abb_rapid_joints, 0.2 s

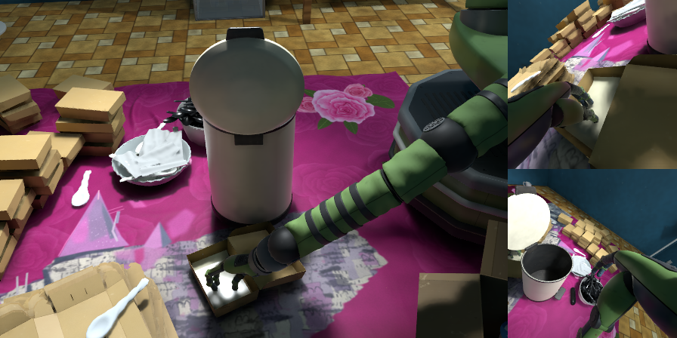R joints -79 32 -80 125 39 15 -31, 550 -182 599, 0 0 -100, 100 0 0, 118, tips 15 -28 141, 23 110 144, 6 110 144. L joints 30 106 31 24 -25 19 -51, 792 326 17, 1 0 -100, -94 33 -1, 33, tips 21 -62 142, 23 -110 144, 6 -110 143. Torso joints 15. Camera 790 982 973, -4 -76 -65, -100 7 -2
T_ROB_R: MoveAbsJ [-79.1,32.4,-80.4,125.1,39.1,14.8,-30.7], vmax, fine, tool0;
T_ROB_R: g_MoveTo 118.1;
T_ROB_R: Set_thumb [15.1,-27.7,140.8];
T_ROB_R: Set_index [23.2,110.2,143.8];
T_ROB_R: Set_middle [6.2,110.4,143.8];
T_ROB_L: MoveAbsJ [29.7,106.4,30.8,23.5,-25.2,19.4,-51.0], vmax, fine, tool0;
T_ROB_L: g_MoveTo 32.9;
T_ROB_L: Set_thumb [20.7,-62.2,142.2];
T_ROB_L: Set_index [23.1,-110.0,144.0];
T_ROB_L: Set_middle [6.2,-110.3,143.3];
Set_torso [15.1];

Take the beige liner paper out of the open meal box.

T_ROB_R: MoveAbsJ [-79.1,32.4,-80.5,125.1,39.1,14.9,-30.7], vmax, fine, tool0;
T_ROB_L: MoveAbsJ [28.2,108.0,30.0,19.5,-25.1,22.1,-50.1], vmax, fine, tool0;
T_ROB_L: g_MoveTo 29.5;
T_ROB_L: Set_thumb [20.7,-63.7,141.7];
T_ROB_L: Set_index [23.1,-110.1,143.9];
T_ROB_L: Set_middle [5.9,-110.1,143.9];
